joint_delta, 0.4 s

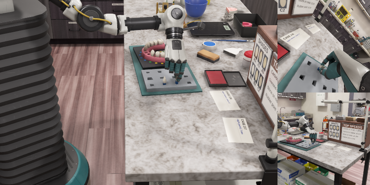R joints 40 26 45 -19 -97 96, 448 -586 52, -7 -2 -100, -46 -89 5, 0, tips 15 36 124, 18 57 126, 6 44 68, -10 40 60, -21 40 55. Torso joints 456. Base. Camera -281 -1456 706, 46 71 -54, 84 -54 1

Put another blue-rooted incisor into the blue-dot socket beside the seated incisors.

R495516601505421448500t503515495i501486495m500500496r500501497l499501497 B500500500
